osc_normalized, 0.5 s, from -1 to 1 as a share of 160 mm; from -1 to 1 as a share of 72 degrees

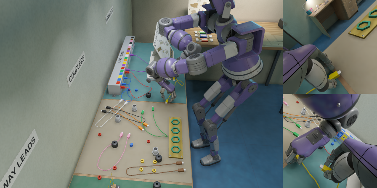R 397 51 122, 1 0 -100, 97 -26 1, 8, tips 15 35 124, 24 58 125, 6 58 125, -10 43 56. L 462 134 20, 0 0 -100, 82 -58 0, 23, tips 14 -28 124, 24 -66 125, 6 -66 125, -10 -40 66. Base. Camera 904 1250 966, -19 -77 -60, -97 24 -1

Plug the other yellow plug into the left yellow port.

[0.000, 0.000, 0.000, 0.000, 0.000, 0.000, 1.00, 0.000, 0.000, 0.000, 0.000, 0.000, 0.000, 0.000, 0.000, 0.000, 0.000, 0.000, 0.000, 0.000, -0.001, -0.018, 0.000, 0.000, 0.000, 0.65, 0.005, -0.026, 0.000, 0.000, 0.025, 0.000, 0.000, 0.032, 0.000, 0.000, 0.000, 0.000, 0.000, 0.000, 0.000]
